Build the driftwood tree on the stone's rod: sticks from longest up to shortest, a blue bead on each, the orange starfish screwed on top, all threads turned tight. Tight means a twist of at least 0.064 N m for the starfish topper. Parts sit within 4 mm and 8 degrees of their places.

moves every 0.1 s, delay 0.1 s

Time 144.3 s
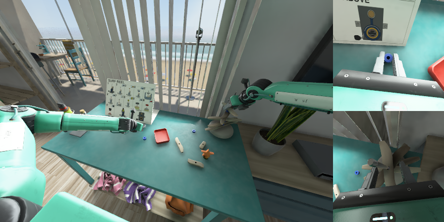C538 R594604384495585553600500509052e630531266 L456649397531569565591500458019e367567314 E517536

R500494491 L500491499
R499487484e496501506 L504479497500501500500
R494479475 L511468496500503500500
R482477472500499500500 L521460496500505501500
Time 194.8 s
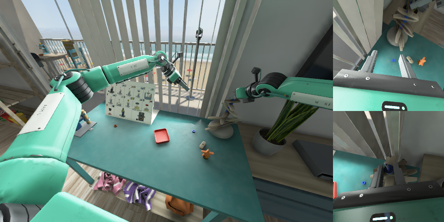C538 R594586385494570572600500509035e637532257 L529574398572569506509500400052e411547339 E517536

hold
R499500498
hold
R500498495
R500494491
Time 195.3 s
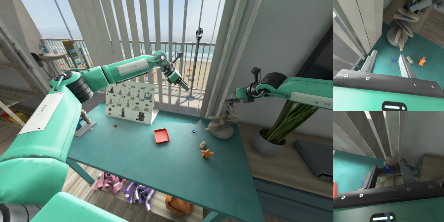C538 R594586385494570572600500509052e637532257 L529574398572569506509500400052e411547338 E517536

R500488483499499500500
R499484473499496500500
R498490470497492499500
R495503473495486499500
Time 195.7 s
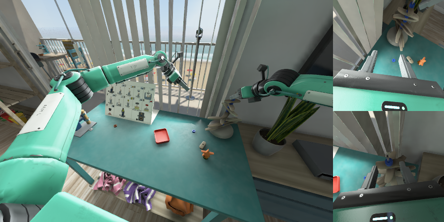C538 R593581376490571570599499515052e641531249 L529574398572569506509500400052e411547339 E517536

R493513478494483499500
R493518480494482498500
R493518479494482498500
R493516479494482497500
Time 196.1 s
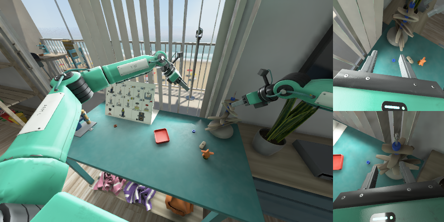C538 R590587367474577558591500541052e645537245 L529574398572569506509500400052e411547338 E517536

R493516479495482497500e497517516
R493517479495482497500
R494516479495482496500
R494516480495482496500
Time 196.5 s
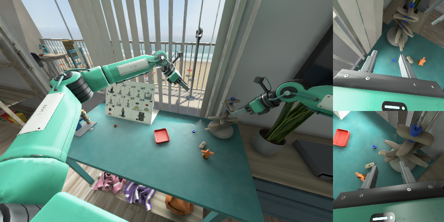C538 R588593360465582546579500561052e646540245 L529574398572569506509500400052e411547339 E517536

R493517481495482496500
R493516482496482495500
R493517484496482495500
R493516486496482495500
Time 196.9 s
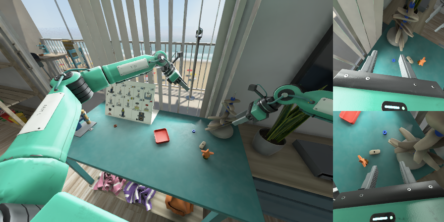C538 R585600352460587530559500581052e647545246 L529574398572569506509500400052e411547339 E517536

R493516488497482494500
R492516489497482494500
R491516490497482494500e484506531
R491516492498483494500
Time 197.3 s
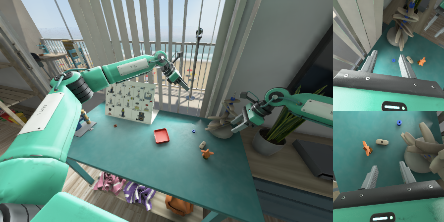C538 R582608347462592512532500595052e644547252 L529574398572569506509500400052e411547339 E517536

R491516495499483494500
R491516496499482494500
R490516498499482493500
R490516499500482493500
